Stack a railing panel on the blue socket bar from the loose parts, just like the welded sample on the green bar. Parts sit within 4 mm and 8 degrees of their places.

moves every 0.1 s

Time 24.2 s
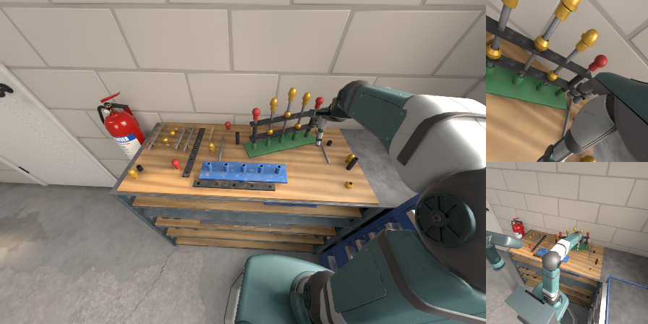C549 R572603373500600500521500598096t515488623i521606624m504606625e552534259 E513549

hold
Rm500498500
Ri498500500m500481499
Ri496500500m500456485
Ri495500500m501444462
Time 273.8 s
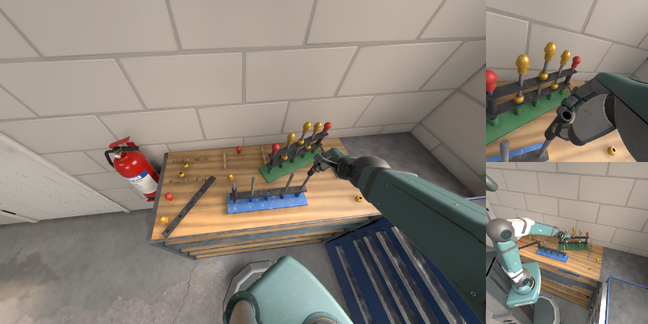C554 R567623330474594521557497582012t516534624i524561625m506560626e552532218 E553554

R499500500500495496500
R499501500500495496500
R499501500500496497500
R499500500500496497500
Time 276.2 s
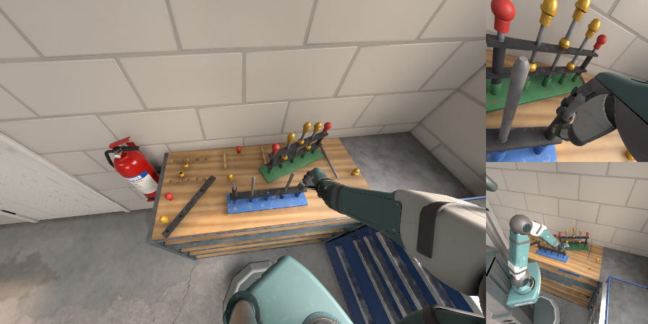C554 R566654330481597518546493589013t515533624i524561625m506560626e556536240 E553554

Rt500496500i500504500m500505500
Rt500491500i500511500m500511500
Rt500490500i500511500m500511500
Rt500493500i500506500m500506500
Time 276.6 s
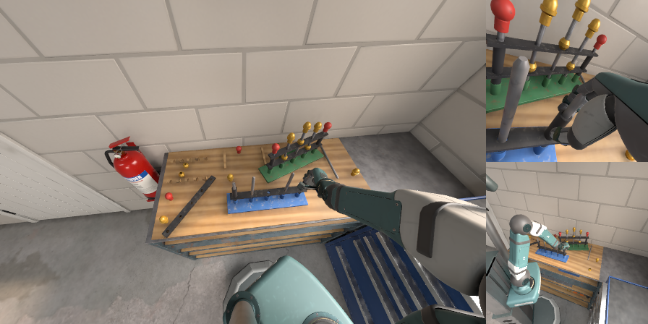C554 R566654330481597518546493589030t515525625i524570625m506570626e556536240 E553554

Rt500498500i500501500
hold
Ri500499500
R504499498500501500500
R512497494500503500500
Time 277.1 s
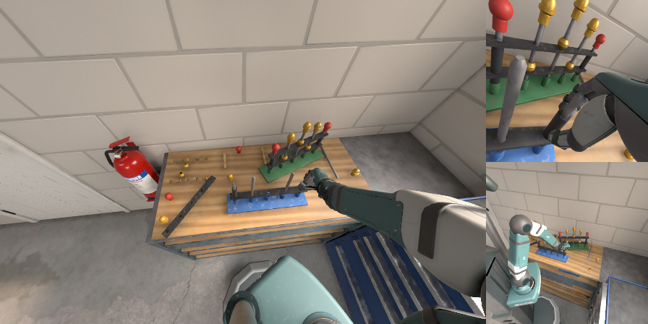C554 R568653329481597518547493588034t515523625i524571625m506571626e557536240 E553554

R517495491500504500500
R517495490500505500500
R514496493
hold
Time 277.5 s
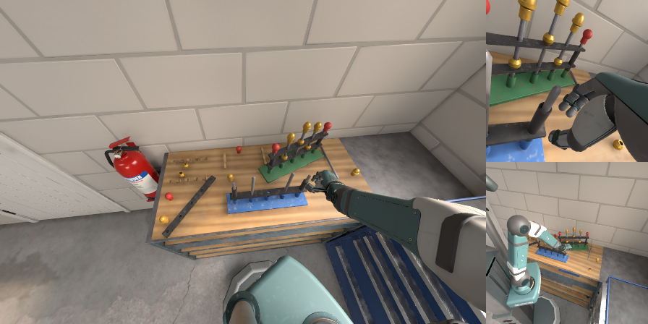C554 R574651326483597519552492585033t515523625i524571625m506571626e557535237 E553554

R503500499
hold
hold
R500492500t500494500i500505500m500505500
R502486500500501501500
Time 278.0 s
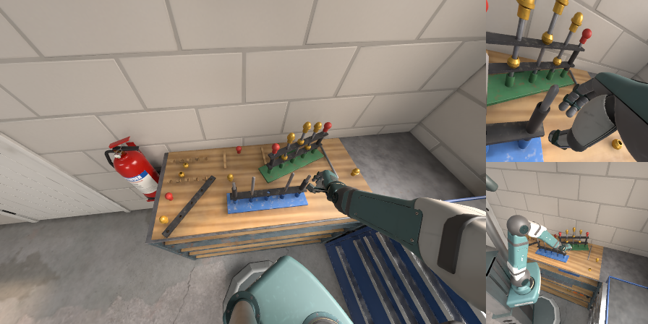C554 R574651326483597519552493585035t515522625i524572625m506572626e557535235 E553554

R512490499500504501500
R524499499501508502500
R538508501501512503500
R548514500501516504500
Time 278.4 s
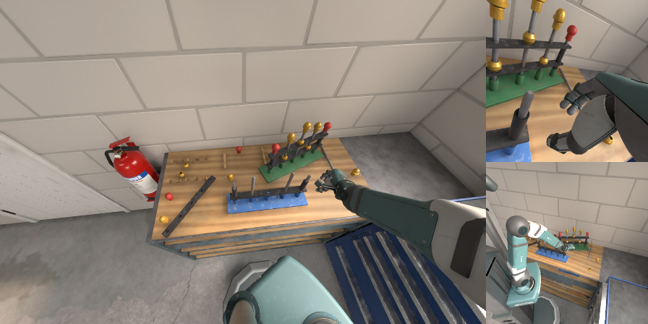C554 R583649327482596522561494579044t515517625i524576625m506576626e559535236 E553554

R554517499502517504500
R556518498503517504500
R557518498503517503500
R557518497503516503500
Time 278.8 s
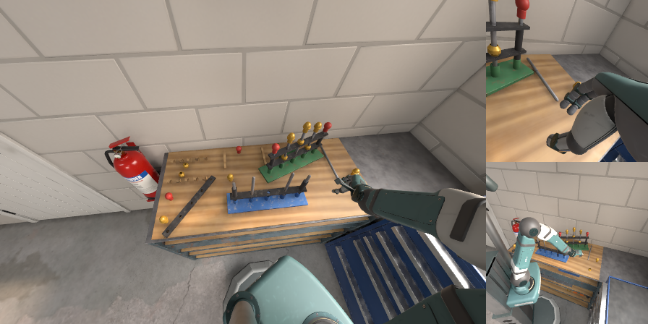C554 R605657327482594529579496562044t515517625i524576625m506576626e568539244 E553554

R556519496503515503500
R556520496503515503500
R555522497503514503500
R552523497502513503500
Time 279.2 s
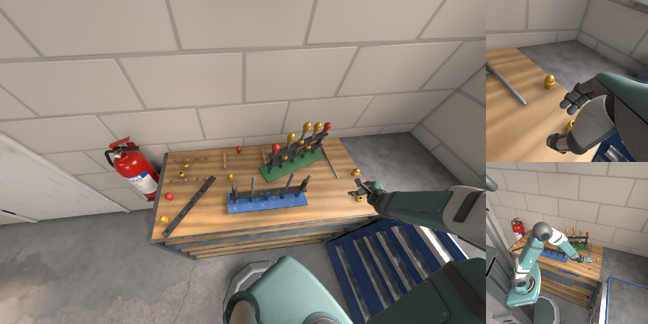C554 R627665327484592536590498544044t515517625i524576625m506576626e580546252 E553554

R542521496502511502500
R531519496502508501500
R517518497
R507517498
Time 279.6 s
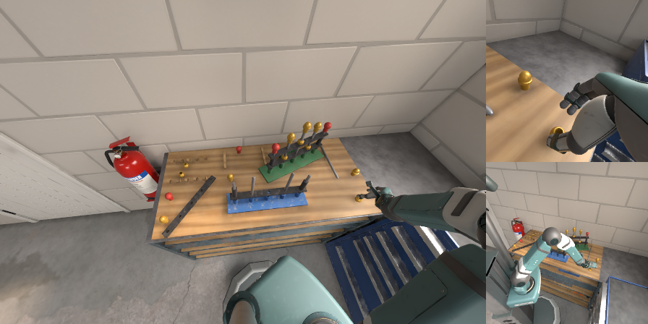C554 R639672327486591540594500533044t515517625i524576625m506576626e589554257 E553554

R502511498
hold
hold
hold
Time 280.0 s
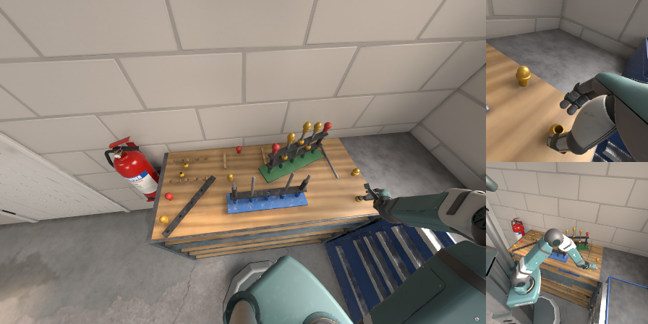C554 R640676326486591540594500533044t515517625i524576625m506576626e590555258 E553554

R501510500
R501520500t500507500i500495500m500494500
R501522500500501501500
R500518500t500507500i500495500
